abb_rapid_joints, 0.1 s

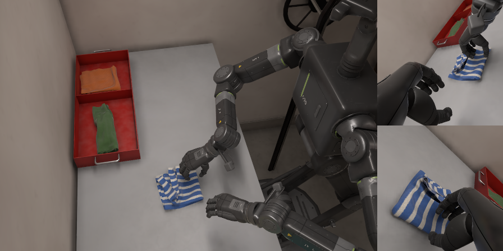R joints 53 13 -78 99 17 -86 73, 456 40 48, 5 0 -100, 100 9 5, 35, tips 15 22 124, 21 72 125, 4 72 125, -12 73 122, -28 75 110. L joints 21 77 -32 127 66 -37 9, 401 244 154, 21 -16 -96, -76 59 -26, 40, tips 15 -19 124, 21 -74 125, 4 -74 126, -12 -75 122, -28 -77 109. Torso joints 371. Base. Camera 583 721 1234, -9 -61 -79, -99 15 0
T_ROB_R: MoveAbsJ [53.3,13.4,-77.7,99.0,16.5,-85.6,73.5], vmax, fine, tool0;
T_ROB_R: g_MoveTo 35.2;
T_ROB_R: Set_thumb [15.2,21.8,124.4];
T_ROB_R: Set_index [20.8,72.1,125.1];
T_ROB_R: Set_middle [3.7,71.8,124.9];
T_ROB_R: Set_ring [-12.4,72.7,121.6];
T_ROB_R: Set_little [-28.0,74.8,109.5];
T_ROB_L: MoveAbsJ [20.9,76.5,-32.3,127.0,65.9,-37.2,8.9], vmax, fine, tool0;
T_ROB_L: g_MoveTo 39.9;
T_ROB_L: Set_thumb [14.9,-19.2,124.2];
T_ROB_L: Set_index [21.1,-74.0,125.5];
T_ROB_L: Set_middle [4.3,-74.3,125.6];
T_ROB_L: Set_ring [-12.1,-74.6,121.7];
T_ROB_L: Set_little [-27.6,-76.7,108.9];
Set_torso [370.6];
Set_base [0.0,0.0,0.0];

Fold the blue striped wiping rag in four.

T_ROB_R: MoveAbsJ [53.4,13.4,-77.6,99.0,16.7,-85.7,73.3], vmax, fine, tool0;
T_ROB_R: g_MoveTo 35.4;
T_ROB_R: Set_thumb [15.4,21.4,124.4];
T_ROB_R: Set_index [20.7,71.9,124.8];
T_ROB_R: Set_middle [3.7,71.9,124.9];
T_ROB_R: Set_ring [-12.4,72.5,121.6];
T_ROB_R: Set_little [-27.9,74.6,109.5];
T_ROB_L: MoveAbsJ [21.1,76.4,-32.4,126.8,66.3,-37.4,8.5], vmax, fine, tool0;
T_ROB_L: g_MoveTo 40.2;
T_ROB_L: Set_thumb [14.7,-19.0,124.2];
T_ROB_L: Set_middle [4.3,-74.6,125.4];
T_ROB_L: Set_little [-27.5,-76.7,108.9];
Set_base [0.0,0.2,0.0];
